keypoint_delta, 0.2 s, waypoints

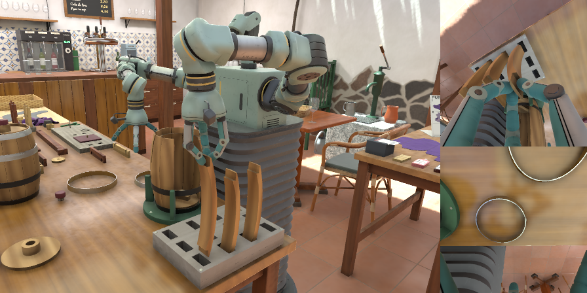R -314 395 1251, 0 100 0, -18 0 98, 142, tips 0 -108 127, 96 55 129, -95 55 129. L -22 237 685, 9 99 8, -75 12 -65, 4, tips 0 14 147, 5 -6 144, -5 -6 144. Base. Camera 545, 1 30 95, 100 -3 0

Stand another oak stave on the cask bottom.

R500500502498499502500502493t500499499i500500500m499500499 L479429565494500494520498479t500477487i481514484m520514484 B500500500
